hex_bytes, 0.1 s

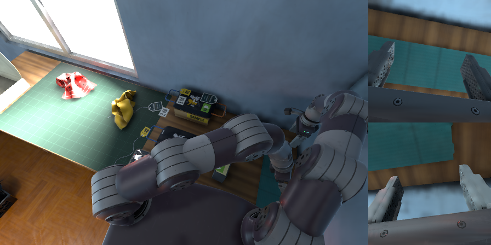R 511 747 396, -3 100 -9, 37 9 93, 80. L 416 741 197, 46 86 -20, -37 -2 -93, 94. Base. Camera 864, 0 84 54, 100 0 0

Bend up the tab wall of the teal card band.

7FB80A86980080080025B7C480185D800800800000800800800
